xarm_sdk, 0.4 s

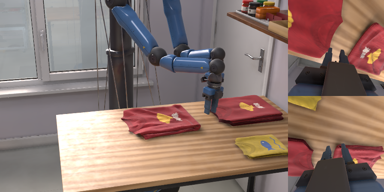R 635 -113 128, -3 -7 -100, -17 -98 7, 35. L 517 71 123, -3 -7 -100, -27 -96 8, 26. Base. Camera 1601 -1610 944, -63 67 -39, 72 69 1
right.set_servo_cartesian([634.6, -112.8, 127.8, 175.7, 0.9, -9.7])
right.set_gripper_position(318)
left.set_servo_cartesian([517.4, 71.5, 123.0, 175.5, 0.3, -15.9])
left.set_gripper_position(236)
base.move(0.0, 0.0, 0.0)

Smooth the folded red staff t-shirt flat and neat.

right.set_servo_cartesian([609.6, -100.1, 114.8, 172.0, 1.1, -17.3])
right.set_gripper_position(363)
left.set_servo_cartesian([472.4, 43.1, 110.1, 171.9, 0.2, -20.7])
left.set_gripper_position(362)
base.move(0.0, -0.1, 0.0)
